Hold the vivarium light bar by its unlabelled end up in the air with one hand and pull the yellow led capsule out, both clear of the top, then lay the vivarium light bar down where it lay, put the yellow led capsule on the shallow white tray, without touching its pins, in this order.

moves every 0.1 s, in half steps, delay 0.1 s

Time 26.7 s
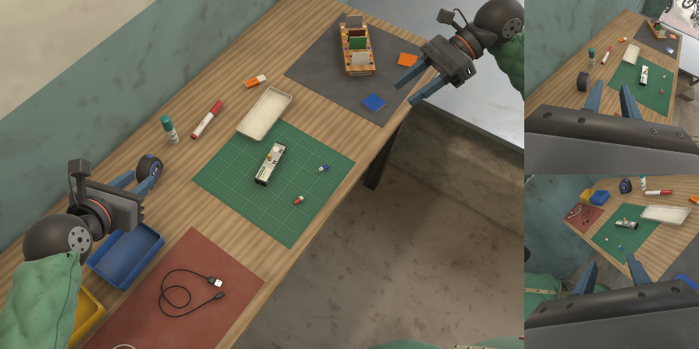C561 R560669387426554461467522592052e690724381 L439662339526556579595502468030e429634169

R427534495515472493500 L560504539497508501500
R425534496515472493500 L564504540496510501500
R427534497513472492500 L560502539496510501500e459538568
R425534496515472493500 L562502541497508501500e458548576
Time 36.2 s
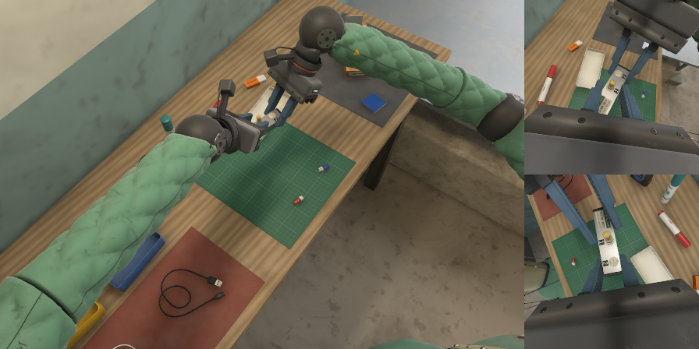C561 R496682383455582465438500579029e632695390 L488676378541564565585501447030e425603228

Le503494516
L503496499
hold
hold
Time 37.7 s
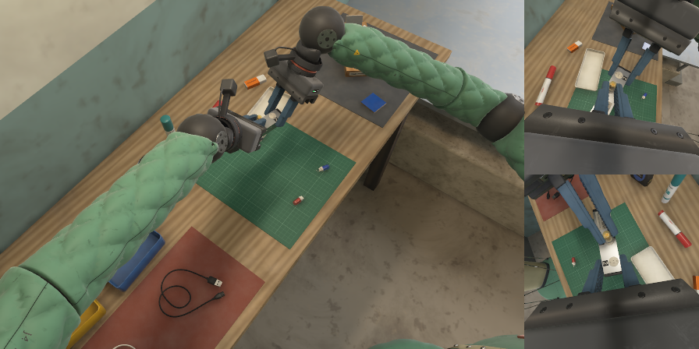C561 R496682383455582465438500579029e632695390 L489676379541564565585500447011e426601229

L503486499
L503478497
L503472497
L501466496
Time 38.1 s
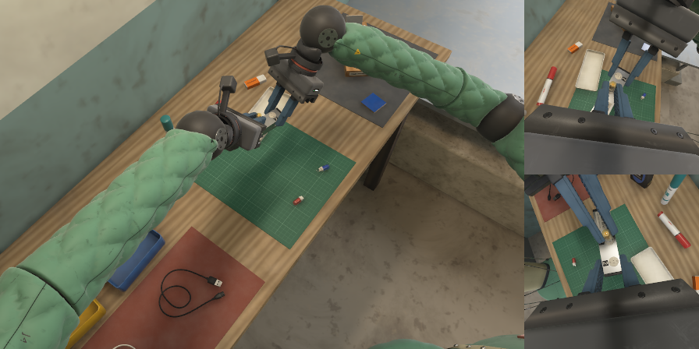C561 R496682383455582465438500579029e632695390 L489673379541564565585501447010e427600228

L501468498
L503474499
L505482498
L503490497
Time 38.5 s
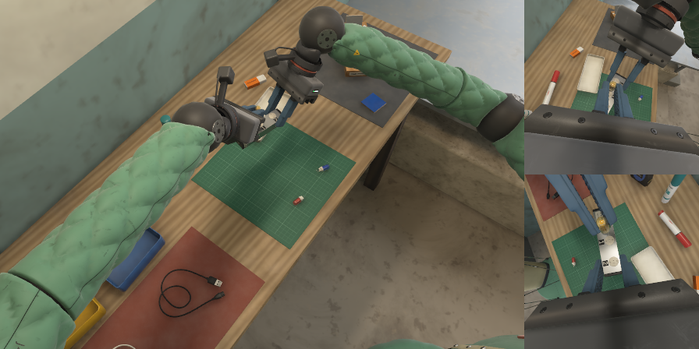C561 R496682383455582465438500579029e632695390 L489668379541564565585501447010e427600226

hold
hold
hold
R503506497500494500500 L494490500507510511500
R503520497500488500500 L482482504513520522500
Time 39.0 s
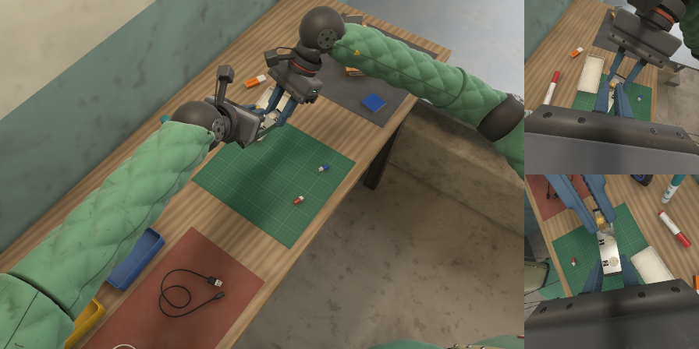C561 R496682383455582465438500578029e632695390 L488667379541564565584502446010e426602226

R504538495500480500500 L465472509515524524500
R506554496500470500500 L449460511516524525500
R508564495500464500500 L445456512516524525500
R508564495500464500500 L447458511516524525500
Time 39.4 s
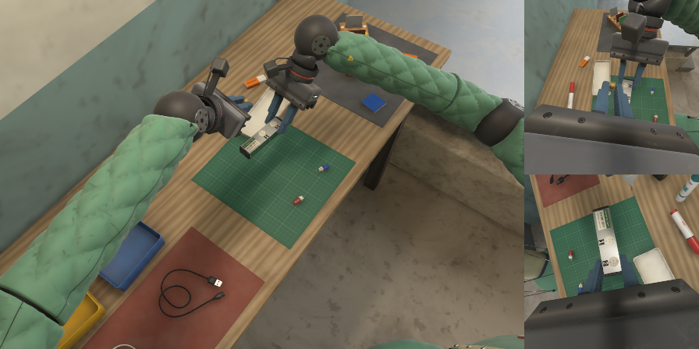C561 R497692382463583457424500565029e630700388 L479661381541564566571524433011e420614224

R510564495500468500500 L461466509516524525500
R508560496500474500500 L477478505516526525500
R507552498500482500500 L491486501521534535500
R505542498500490500500 L501494498527540544500
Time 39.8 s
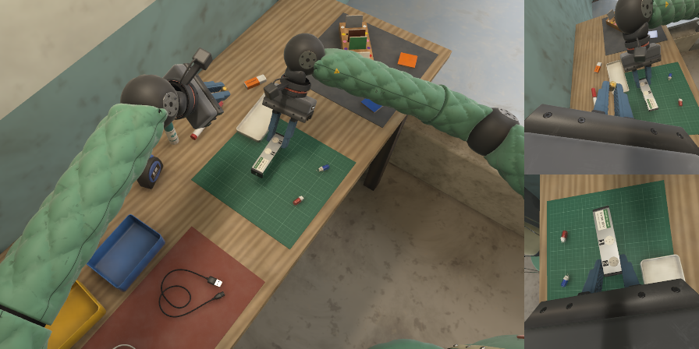C561 R498707382474582450412500547029e629706386 L471655383541563565549546425011e417621224

R503526497 L503496497529544544500
R501514498 L503496497529544544500
R501506498 L503496499528544546500
R503500499500500500523 L503496499528546546500
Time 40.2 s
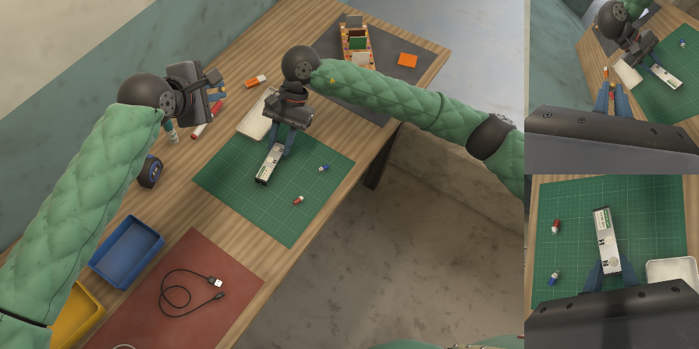C561 R498713382475583449410500544029e629708386 L471655383541563566503571430011e415627225

L503496497530546547500
L503498497528544546500
L503496497528544546500
L504498499528544546500
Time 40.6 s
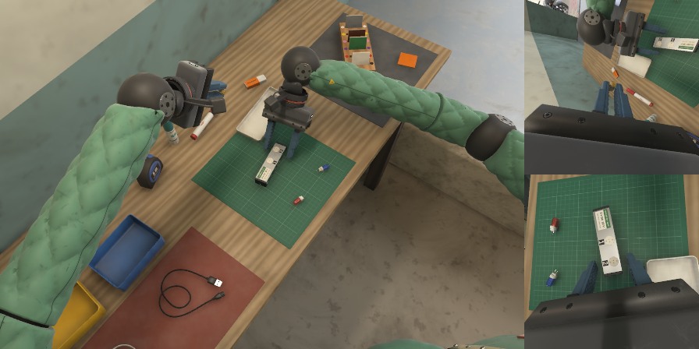C561 R498713382475583449410500544052e629708386 L471655383541564565455576454011e414631226

R504490501 L509508505524536540500
R505480504 L514522516518524534500
R509464510 L520542528512514532500
R515452518e490482503 L529562538509512533500
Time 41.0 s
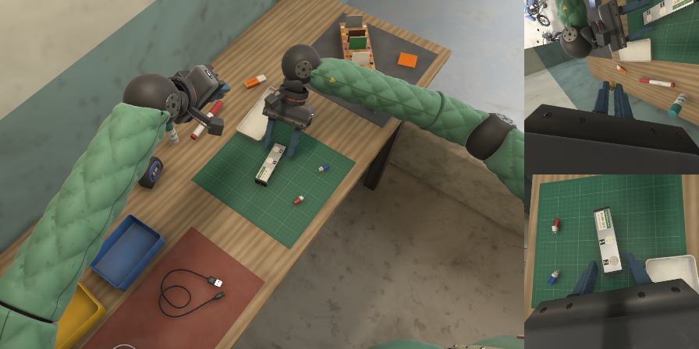C561 R499711382475582449410500544052e629706386 L472659386538565566426564480011e415629230

R526448535 L532572546509510535500
R536452549 L532576548506508536500
R547452564e530442522 L534576546505510538500e531438592
R555456571e539436522 L534574546504510537500
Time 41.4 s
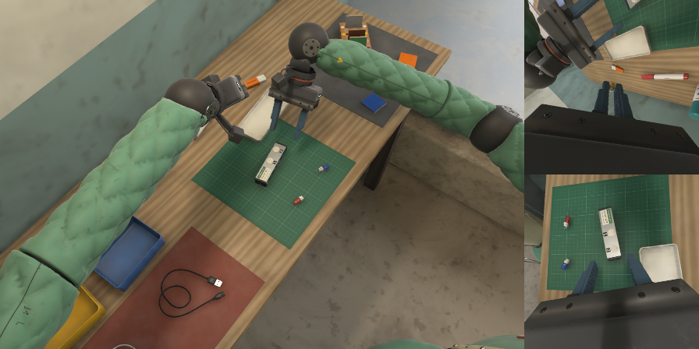C561 R505700392475582449410500544052e634698390 L479676396525570567410542489011e420615246

R556456573e531450515 L532574546500512534500
R556458573e533440516 L534576546500512536500
R555460573e529444513 L533572544500514534500
R551460565e519460507 L531566539497514531500
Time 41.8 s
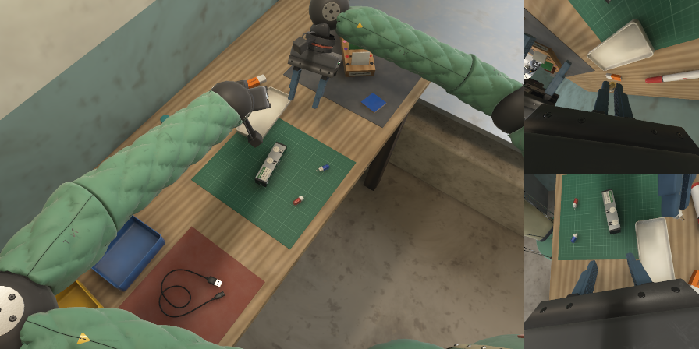C561 R517691408475582449410500544052e644685394 L486694407511574566401516499011e430604267

R537470545e509462505 L521548529498510525500
R523480530e509460503 L515530518498506516500
R513488511e499476502 L507510505
L503502499499502502500
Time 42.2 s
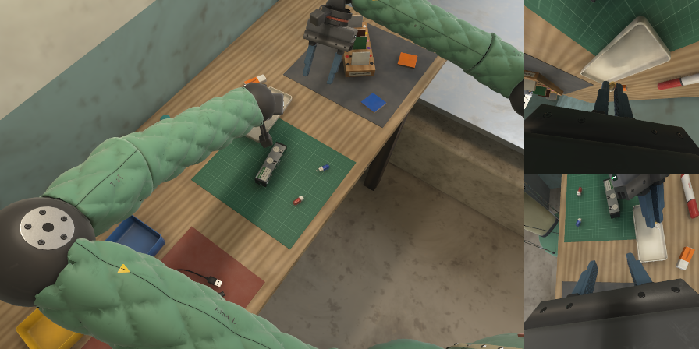C561 R524687418475582449410500544052e648677395 L490704413504577564400500506011e435602278

hold
L503496499
hold
L503496499
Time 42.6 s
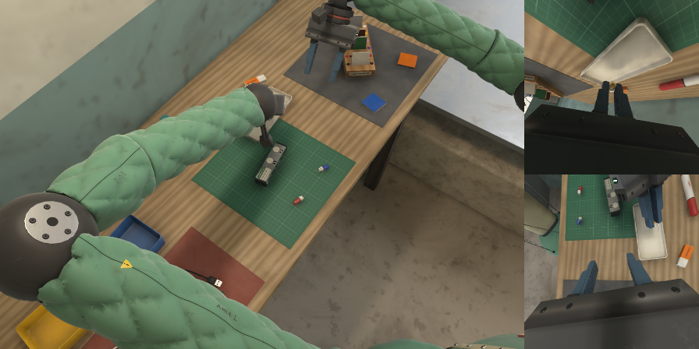C561 R524686418475582449410500544052e648677395 L490704413504577564400500507011e436601279

hold
hold
L501496498
hold
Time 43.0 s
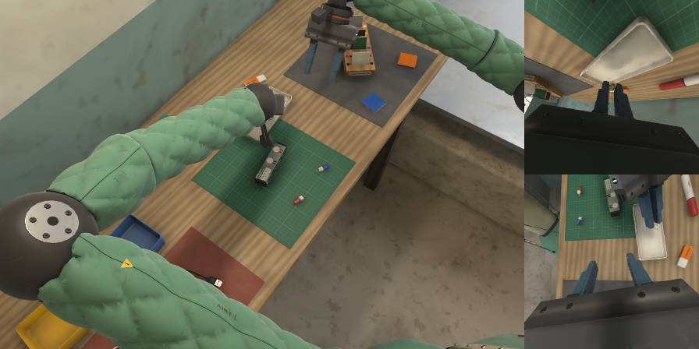C561 R524686418475583449410500544052e648677395 L490704413504577564400500507011e436601279

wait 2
L503504499
L503514499
L503524497
R501498498 L503528497
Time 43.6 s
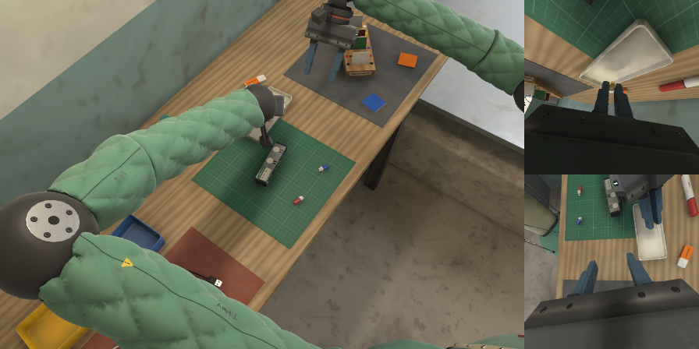C561 R524686418475583449410500544052e648677395 L490706414504577564400500507011e435603280

L501526496502500501500
L501520498
L503510499
L504504499
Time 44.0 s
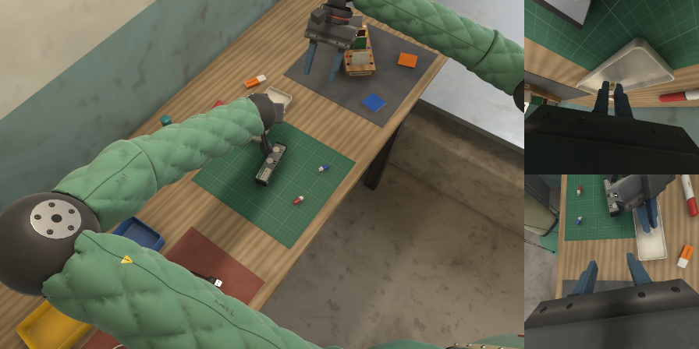C561 R524686418475583449410500544052e648677395 L490712413504576564400500506011e434607281

hold
hold
hold
L501496498500498500515
L501492498
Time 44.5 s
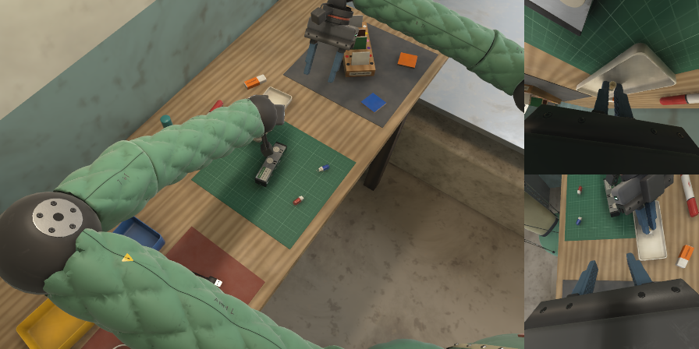C561 R524686418475583449410500544052e648677395 L490713413504576564400500506011e434607282

L501484496
L502474494
L502454490
L502432484
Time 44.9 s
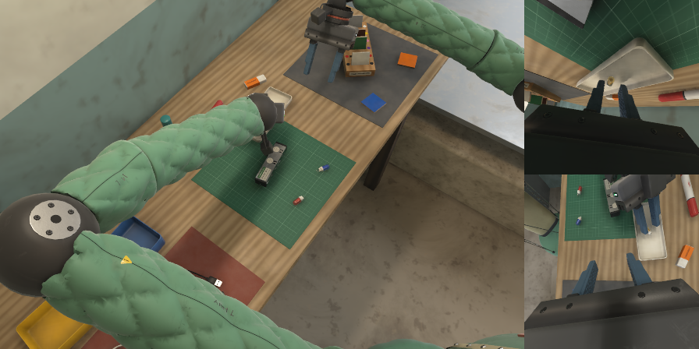C561 R524686418475582449410500544052e648677395 L490709413504576564400500506026e434604279

L502414477
L501412473e507470464
L502428477e503482474
L501454485e503492491
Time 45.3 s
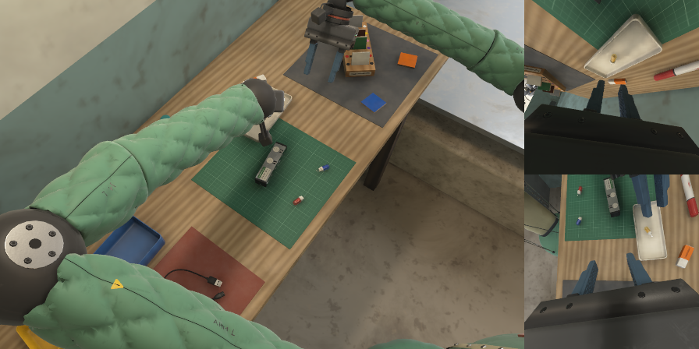C561 R524686418475583449410500544052e648677395 L489691408504576565400500506026e435596268

L502478494
R503498499
L503496499
hold
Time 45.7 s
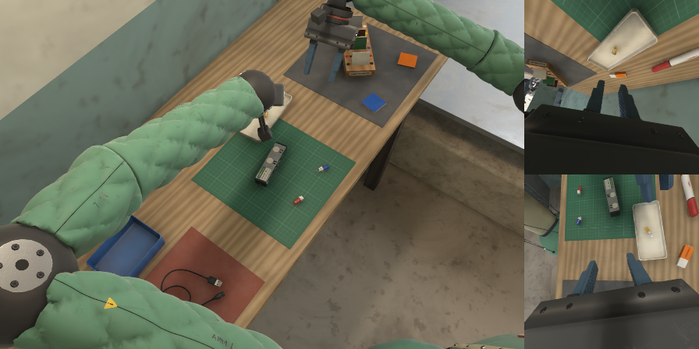C561 R524686418475582449410500544052e648677395 L489688407504576564400500506026e435595267

hold
hold
R503496499
hold
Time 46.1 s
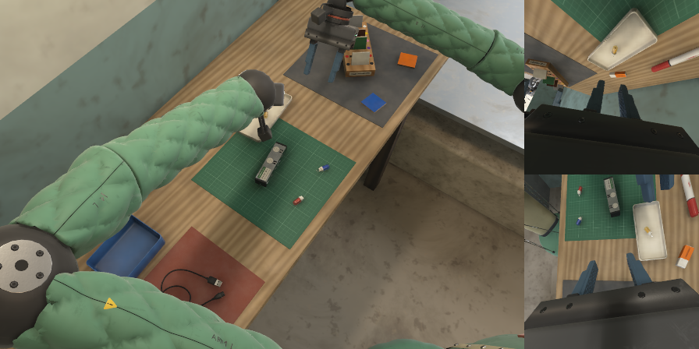C561 R524686418475583449410500544052e648677395 L489687407504576564400500506026e435595267

hold
hold
hold
hold
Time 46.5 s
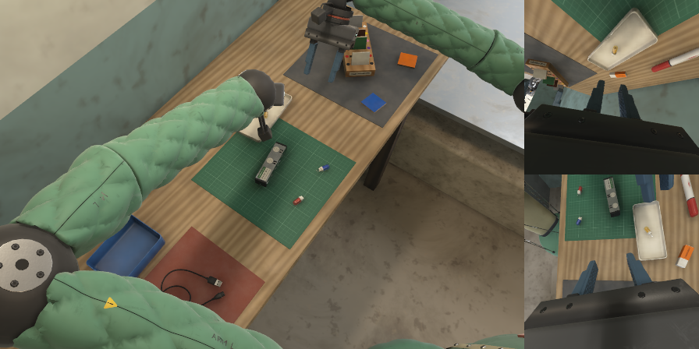C561 R524686418475582449410500544052e648677395 L489687407504576564400500506026e435595267

hold
hold
hold
hold
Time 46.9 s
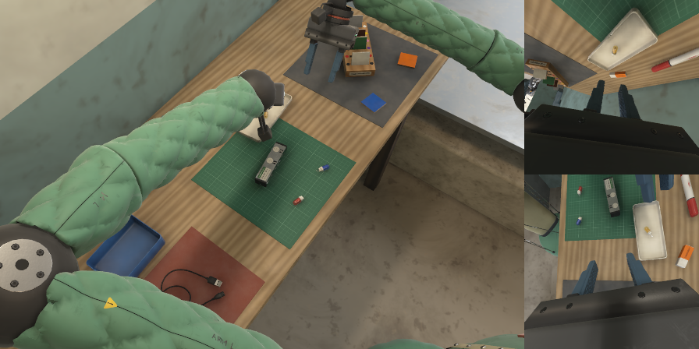C561 R524686418475583449410500544052e648677395 L489687407504576564400500506026e435595267

done
